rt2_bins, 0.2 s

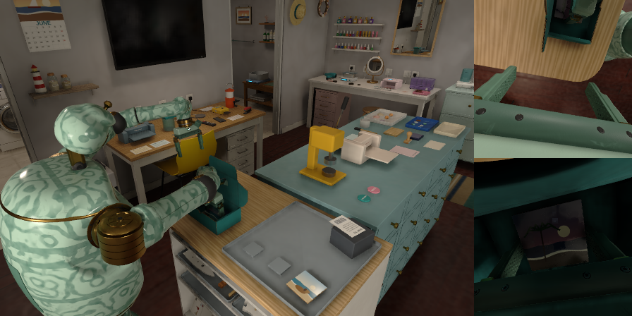R 559 56 22, 14 0 -99, 1 -100 0, 94. L 588 248 262, 1 -18 -98, -100 2 -1, 110. Base. Camera -107 -844 844, 60 67 -44, 73 -68 -3

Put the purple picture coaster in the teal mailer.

0 128 128 128 128 128 128 50 128 128 128 128 128 128 0 128 128 128
